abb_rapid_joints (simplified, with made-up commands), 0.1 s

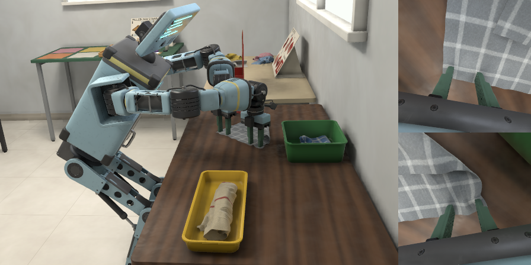R joints 133 36 -100 83 97 -85 -2, 604 -222 15, 0 1 -100, 75 -67 0, 38. L joints 138 -2 -102 84 104 -79 128, 474 -89 16, 0 0 -100, 70 -71 0, 40. Torso joints 273. Base. Camera 582 -1757 645, -12 93 -35, 99 11 -6
T_ROB_R: MoveAbsJ [133.2,36.2,-99.8,83.3,97.2,-85.4,-2.0], v10, fine, tool0;
T_ROB_R: g_MoveTo 38.3;
T_ROB_L: MoveAbsJ [137.8,-2.4,-101.9,83.8,103.8,-79.4,128.1], v10, fine, tool0;
T_ROB_L: g_MoveTo 39.6;
Set_torso [272.7];
Set_base [0.0,0.0,0.0];

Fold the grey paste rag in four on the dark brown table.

T_ROB_R: MoveAbsJ [132.8,36.2,-99.8,83.2,96.9,-85.1,-2.0], v30, fine, tool0;
T_ROB_L: MoveAbsJ [137.4,-2.5,-102.1,83.7,103.4,-79.1,128.1], v30, fine, tool0;
